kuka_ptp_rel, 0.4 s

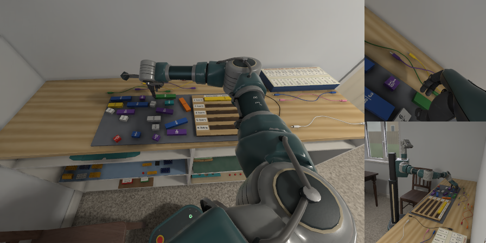R joints 85 43 -94 87 -133 73 -99, 674 -216 64, 4 -1 -100, 88 -47 4, 32, tips 15 23 125, 24 70 125, 6 71 125, -10 40 66, -21 39 60. Torso joints 604. Base. Head -32 52. Camera 118 -44 538, 52 -32 -79, -53 -85 0

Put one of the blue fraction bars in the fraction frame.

PTP_REL {A1 0.06, A2 -19.24, A3 0.51, A4 -21.03, A5 1.44, A6 -0.16, A7 -2.29}
GRIP(32.0)
